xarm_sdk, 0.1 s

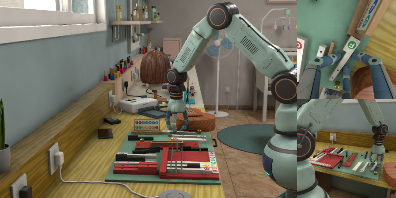R 393 -261 27, 1 0 -100, -15 -99 0, 34, tips 0 -25 146, 22 12 147, -22 12 147. Base. Camera 371 1483 521, 8 -98 -20, -100 -8 -1
arm.set_servo_cartesian([392.6, -260.7, 26.9, 179.8, -0.5, -8.4])
arm.set_gripper_position(204)
arm.move_thumb(0.0, -25.2, 146.5)
arm.move_index(21.8, 12.4, 146.7)
arm.move_middle(-21.8, 12.1, 146.7)
base.move(0.0, 0.0, 0.0)

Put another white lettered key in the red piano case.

arm.set_servo_cartesian([392.4, -260.7, 25.0, 179.8, -0.5, -8.3])
arm.set_gripper_position(202)
arm.move_thumb(0.0, -24.7, 146.4)
arm.move_index(21.9, 12.6, 146.7)
arm.move_middle(-22.0, 12.1, 146.6)
